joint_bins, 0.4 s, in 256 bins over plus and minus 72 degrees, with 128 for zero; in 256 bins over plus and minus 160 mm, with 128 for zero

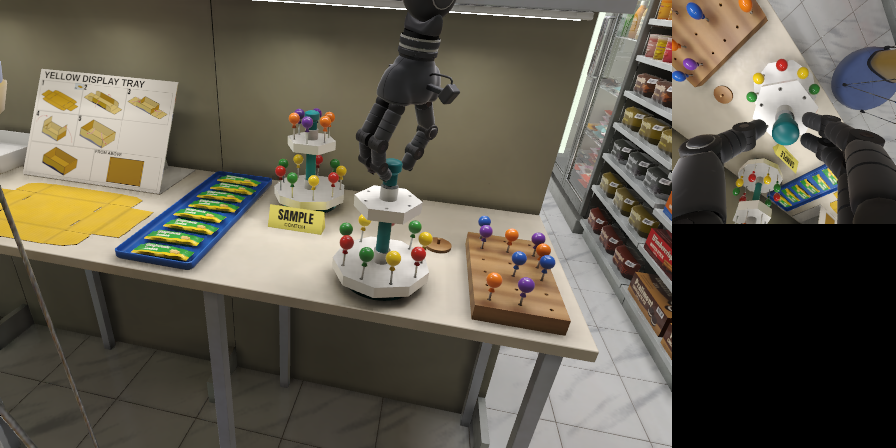R joints 76 115 -95 128 -66 -5 -14, 304 -680 211, 10 5 -99, -43 90 0, 45, tips 0 -34 176, 15 33 178, -15 34 177. Torso joints 883. Base. Camera -383 -432 464, 87 -19 -46, -19 -98 5

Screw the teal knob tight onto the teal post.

127 127 129 128 127 128 121 81 128 127 129 128 128 128 128 128 129 128 128 128 128
